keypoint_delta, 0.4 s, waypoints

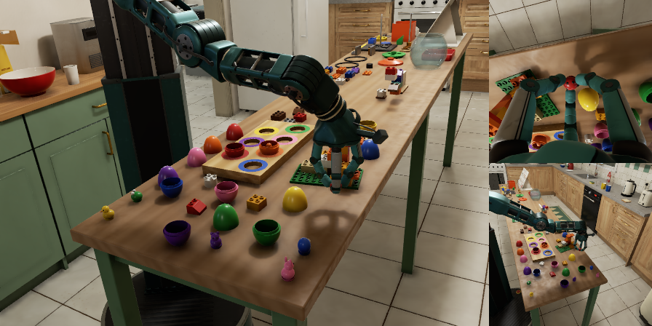R 157 430 814, 0 100 0, -94 0 -33, 20, tips 0 -18 153, 16 9 153, -16 9 153. Base. Camera 487, -3 41 91, 100 8 0

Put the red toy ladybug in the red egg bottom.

R500478500486500495513500504t500502499i495497498m505497498 B500500500
